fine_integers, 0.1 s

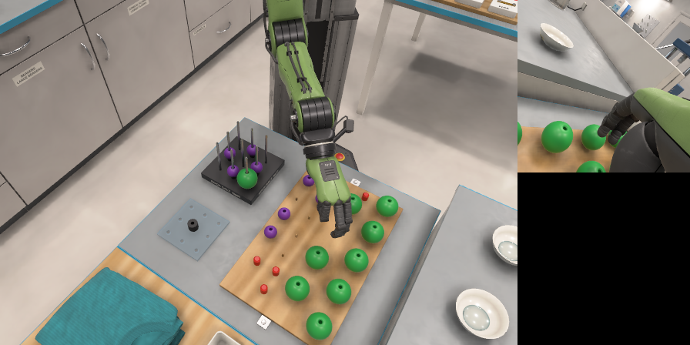R 631 -117 108, 25 -4 -97, 96 16 24, 59, tips 15 10 124, 24 83 126, 6 84 126, -10 40 66. Base. Camera 1062 -321 843, -61 7 -79, 12 99 0
63140,-11686,10849,19028,22142,1904,5877,1469,976,12447,2388,8337,12556,627,8368,12568,-1017,3999,6586,0,0,0

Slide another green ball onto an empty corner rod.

66929,-8209,8947,18269,22620,2135,5894,1482,949,12448,2387,8331,12556,624,8384,12571,-1016,4015,6556,-1,-2,-2
